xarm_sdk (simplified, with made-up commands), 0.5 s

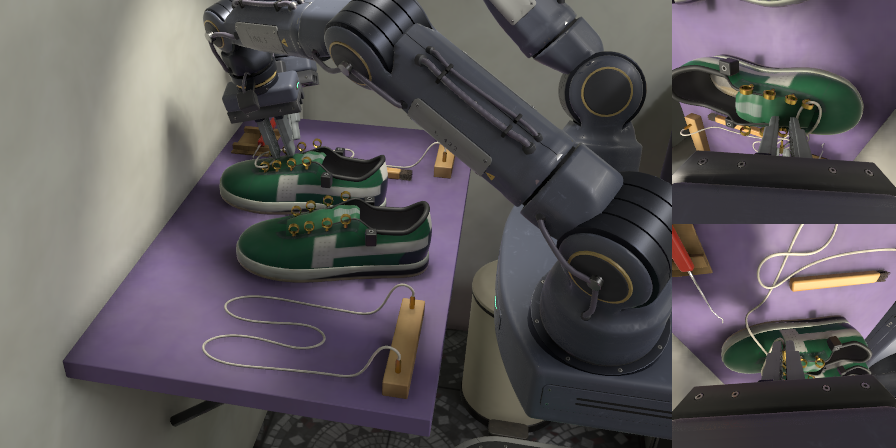R 535 -202 86, -25 44 -86, -97 -9 23, 5. L 530 -137 92, -21 -20 -96, 97 8 -23, 13. Base. Camera 210 913 645, 18 -82 -54, -98 -22 0
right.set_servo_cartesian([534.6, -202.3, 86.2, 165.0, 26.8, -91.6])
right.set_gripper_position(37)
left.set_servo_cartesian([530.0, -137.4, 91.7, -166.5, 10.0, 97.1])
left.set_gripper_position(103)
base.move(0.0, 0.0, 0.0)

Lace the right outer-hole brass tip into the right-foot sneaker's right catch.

right.set_servo_cartesian([532.7, -197.0, 81.5, 165.2, 27.0, -91.8])
right.set_gripper_position(0)
left.set_servo_cartesian([530.1, -138.4, 91.0, -166.5, 10.0, 97.1])
